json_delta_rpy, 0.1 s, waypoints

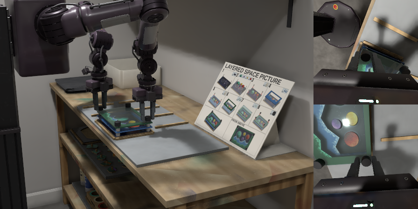R 427 -108 82, 0 0 -100, 100 1 0, 31. L 301 108 83, 0 0 -100, 94 33 0, 31. Base. Camera -224 -1583 609, 41 87 -28, 91 -42 0

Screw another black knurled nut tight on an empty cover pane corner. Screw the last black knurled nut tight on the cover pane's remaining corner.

{"right": {"position": {"x": 0.9, "y": -0.5, "z": 0.1}, "rotation": {"roll": 0.1, "pitch": -0.1, "yaw": 20.9}, "grip": 0.00}, "left": {"position": {"x": 0.3, "y": -0.1, "z": 0.5}, "rotation": {"roll": 0.1, "pitch": 0.1, "yaw": 20.4}, "grip": 0.00}, "base": {"forward": 0.5, "left": -0.1, "turn_left": 0.0}}
